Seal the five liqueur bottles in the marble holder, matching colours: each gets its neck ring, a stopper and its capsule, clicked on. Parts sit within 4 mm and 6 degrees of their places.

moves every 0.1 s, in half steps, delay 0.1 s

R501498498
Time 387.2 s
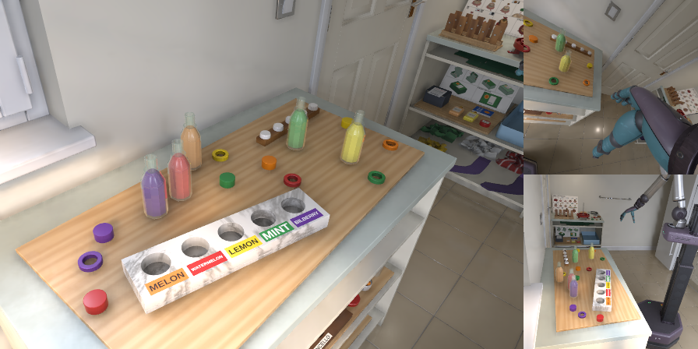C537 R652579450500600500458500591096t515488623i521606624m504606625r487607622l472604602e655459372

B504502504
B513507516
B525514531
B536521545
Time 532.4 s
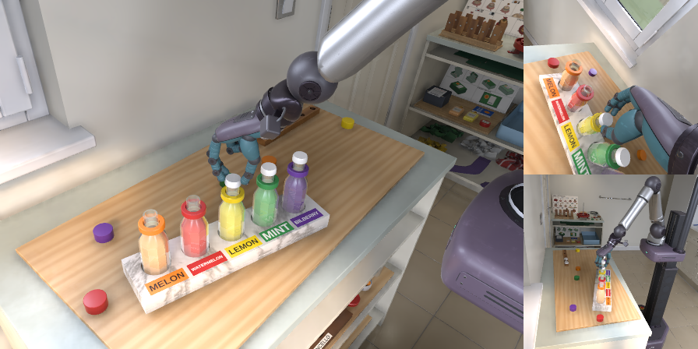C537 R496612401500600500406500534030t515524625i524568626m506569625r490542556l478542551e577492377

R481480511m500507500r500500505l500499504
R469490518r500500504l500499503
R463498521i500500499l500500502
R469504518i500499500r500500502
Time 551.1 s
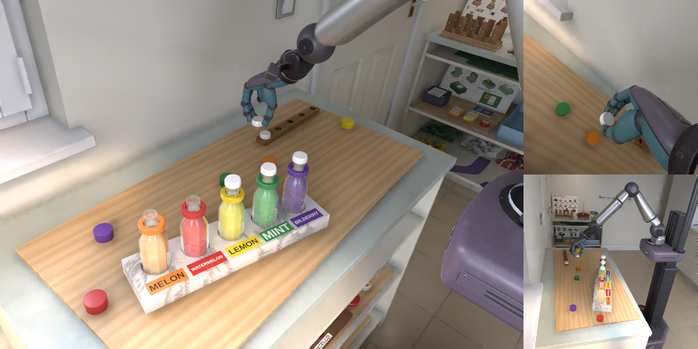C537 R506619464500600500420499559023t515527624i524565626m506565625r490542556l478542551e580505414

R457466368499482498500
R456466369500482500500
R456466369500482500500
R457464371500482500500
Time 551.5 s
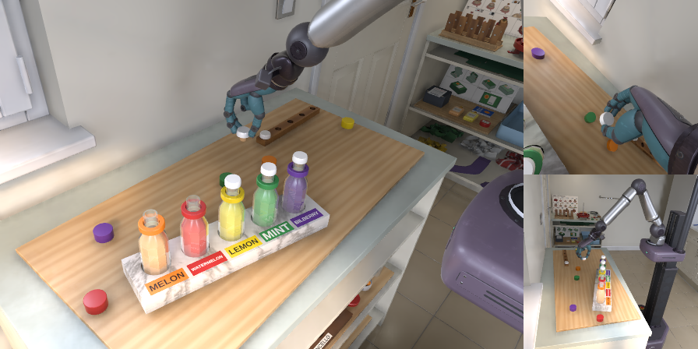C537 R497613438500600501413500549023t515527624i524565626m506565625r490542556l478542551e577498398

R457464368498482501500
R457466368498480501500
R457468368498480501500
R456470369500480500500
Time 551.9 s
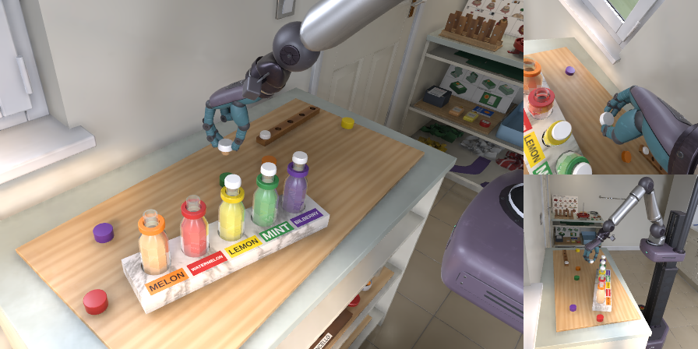C537 R490608418500600500408500540023t515527624i524565626m506565625r490542556l478542551e576495388

R457474371500482500500
R462488379500484500500
R467506397500486500500
R478522425500488500500
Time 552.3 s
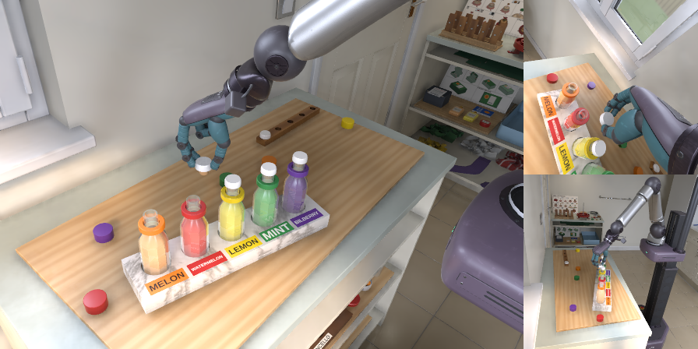C537 R481605395500600500404500529023t515527624i524565626m506565625r490542556l478542551e572494374

R487532457
R496530481
hold
hold
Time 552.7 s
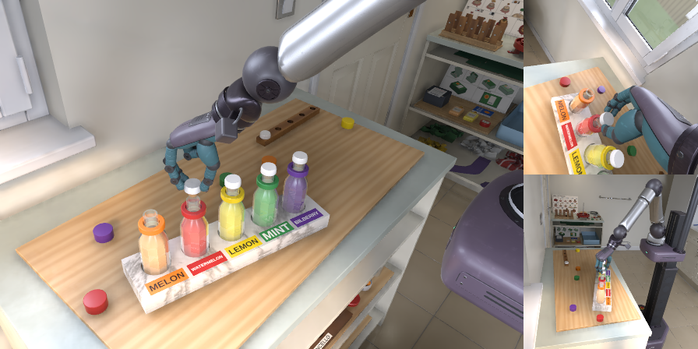C537 R479610389500600500403500526023t515527624i524565626m506565625r490542556l478542551e568496372

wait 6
R504500502
R502504503
R502508503
R501510502
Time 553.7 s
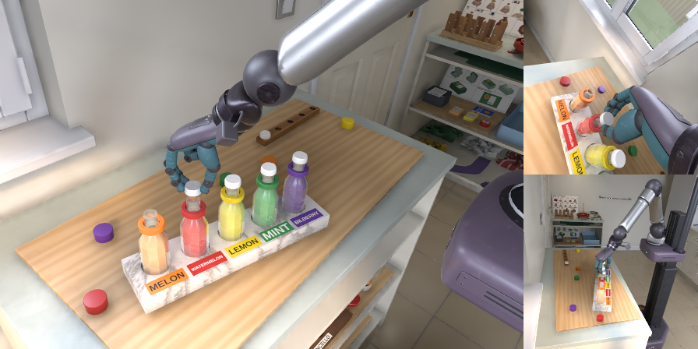C537 R479611389500600500403500526023t515527624i524565626m506565625r490542556l478542551e568496372

R503512501
R503512501
R504512500
R503512501
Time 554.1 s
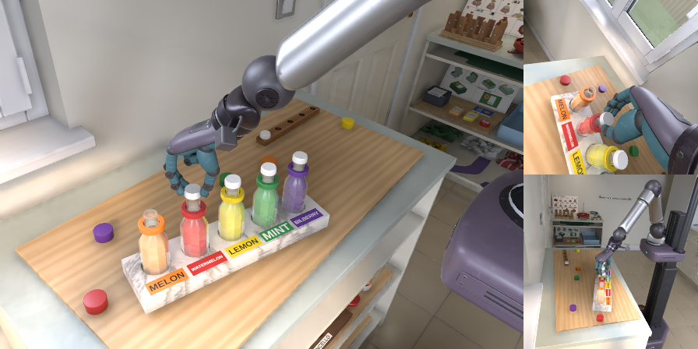C537 R479613389500600500403500526023t515527624i524565626m506565625r490542556l478542551e566497372

R503510501
R503506501
hold
R504500500
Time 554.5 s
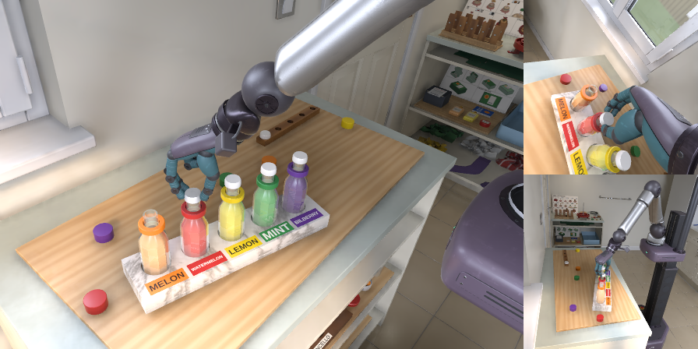C537 R479615389500600500403500526023t515527624i524565626m506565625r490542556l478542551e565498372

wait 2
R503498501t502512497i499492498m500495498r500501500
R503496501t500502500i500499500m500499500r500501500
R503494501t500498500i500502500m500502500r500499500
R503488501t500497500i500504500m500504500r500499500
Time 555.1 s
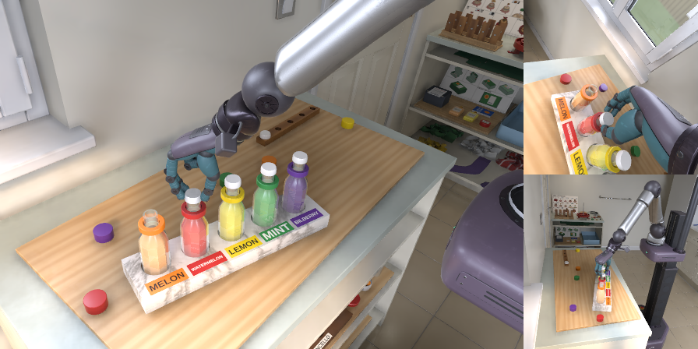C537 R479614390500600500403500526026t515525625i524566626m506566625r490542556l478542551e565498372

R503476501t500493500i499509500m500508500r500499501l500499501
R501466502t500488500i499514499m500512500r500498503
R493470504t500492500i500509499m500509500r500499506l501498505
R482480508l501499504
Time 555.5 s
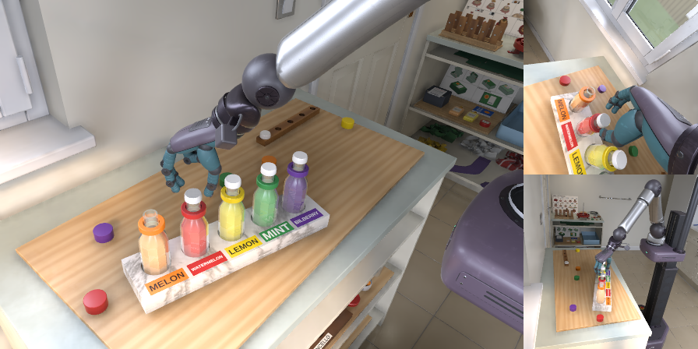C537 R479610390500600500403500526048t515516625i524579625m506577625r490540559l478541552e568496372

R468492513r500500503l501499506
R462498514r500500502l500499504
R468504513r500500502l500499504
R478510510r500500502l500500502
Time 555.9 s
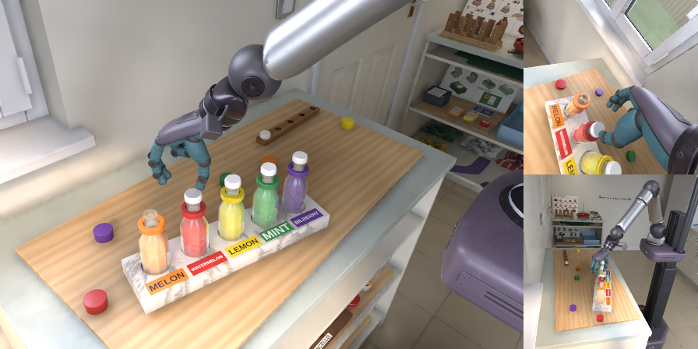C537 R473610392500600500403500526049t515515625i524579625m506579625r490540563l478539559e565499375

R491520505r500500502
R498528501r500500502
R502530499
R504532500
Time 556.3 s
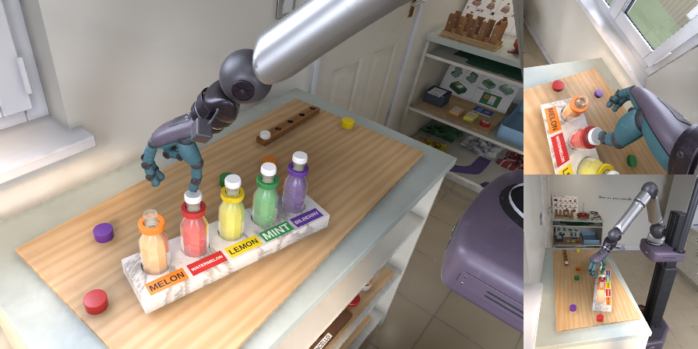C537 R471612393500600500403500526050t514514624i524579625m506579625r490540566l479539560e562501375

R504532500t501502500
R507532501500500500500
Rt502504500
R507530501
